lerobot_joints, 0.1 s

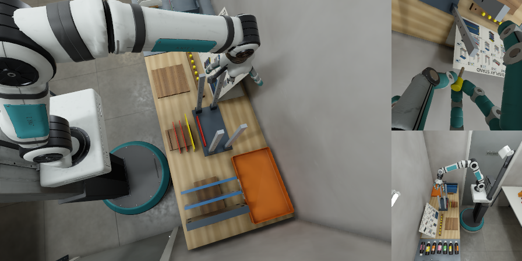R joints -3 22 89 20 55 -65, 685 102 464, 26 29 -92, 46 80 38, 9, tips 0 -12 146, 89 -29 145, 8 11 146, -7 10 146, -97 -32 142. Torso joints 838. Base. Camera 423 -254 1026, 11 29 -95, 96 -27 3
{"j1.pos": -2.9, "j2.pos": 21.5, "j3.pos": 88.6, "j4.pos": 19.7, "j5.pos": 54.9, "j6.pos": -65.3, "grip.pos": 6, "thumb_x.pos": 0.0, "thumb_y.pos": -12.1, "thumb_z.pos": 146.0, "index_x.pos": 89.3, "index_y.pos": -28.9, "index_z.pos": 144.6, "middle_x.pos": 8.0, "middle_y.pos": 11.0, "middle_z.pos": 145.7, "ring_x.pos": -7.3, "ring_y.pos": 10.1, "ring_z.pos": 146.3, "little_x.pos": -97.4, "little_y.pos": -31.5, "little_z.pos": 141.7, "t1.pos": 838.0, "forward.pos": 0.0, "left.pos": 0.0, "turn_left.pos": 0.0}

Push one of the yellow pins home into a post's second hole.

{"j1.pos": 3.3, "j2.pos": 24.4, "j3.pos": 84.2, "j4.pos": 22.5, "j5.pos": 60.5, "j6.pos": -67.8, "grip.pos": 5, "thumb_x.pos": 0.0, "thumb_y.pos": 14.0, "thumb_z.pos": 126.6, "index_x.pos": 89.4, "index_y.pos": -28.8, "index_z.pos": 144.6, "middle_x.pos": -5.1, "middle_y.pos": -7.9, "middle_z.pos": 130.7, "ring_x.pos": 7.2, "ring_y.pos": -9.4, "ring_z.pos": 129.1, "little_x.pos": -100.1, "little_y.pos": -32.3, "little_z.pos": 139.4, "t1.pos": 838.0, "forward.pos": 0.0, "left.pos": 0.0, "turn_left.pos": 0.0}
